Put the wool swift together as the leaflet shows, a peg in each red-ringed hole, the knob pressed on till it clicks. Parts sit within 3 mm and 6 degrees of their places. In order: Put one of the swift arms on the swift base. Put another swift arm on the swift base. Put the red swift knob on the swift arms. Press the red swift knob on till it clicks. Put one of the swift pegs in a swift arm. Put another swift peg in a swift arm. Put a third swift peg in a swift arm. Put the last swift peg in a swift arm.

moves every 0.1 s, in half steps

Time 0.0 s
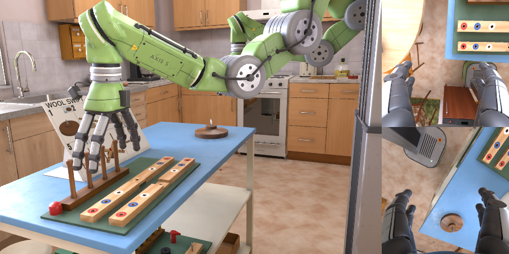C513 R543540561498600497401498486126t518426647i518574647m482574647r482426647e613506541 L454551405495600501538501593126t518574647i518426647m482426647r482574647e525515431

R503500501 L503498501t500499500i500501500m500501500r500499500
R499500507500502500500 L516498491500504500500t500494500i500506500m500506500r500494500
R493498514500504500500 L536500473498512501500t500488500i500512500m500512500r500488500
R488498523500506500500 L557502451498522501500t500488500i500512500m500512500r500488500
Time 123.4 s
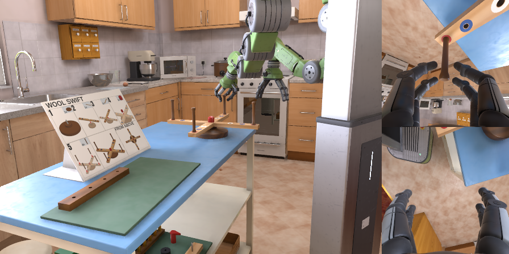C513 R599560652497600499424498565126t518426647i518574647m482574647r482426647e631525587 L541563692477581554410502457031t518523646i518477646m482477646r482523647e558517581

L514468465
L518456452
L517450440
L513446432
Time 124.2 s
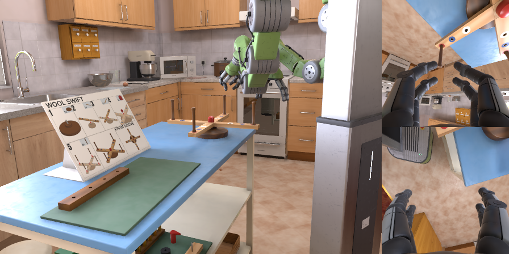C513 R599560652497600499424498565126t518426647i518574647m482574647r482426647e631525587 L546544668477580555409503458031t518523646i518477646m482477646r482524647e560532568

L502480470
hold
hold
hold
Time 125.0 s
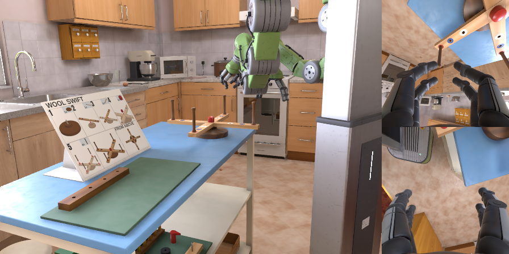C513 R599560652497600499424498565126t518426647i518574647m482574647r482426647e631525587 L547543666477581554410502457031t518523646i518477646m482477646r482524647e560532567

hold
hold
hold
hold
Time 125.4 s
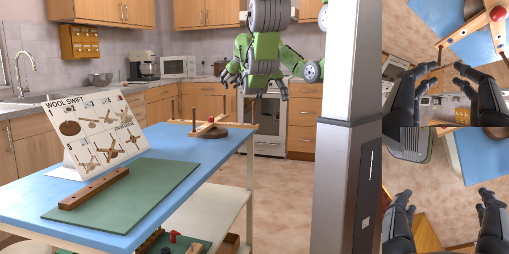C513 R599560652497600499424498565126t518426647i518574647m482574647r482426647e631525587 L547543666477581554410502457031t518523646i518477646m482477646r482524647e560532567

done
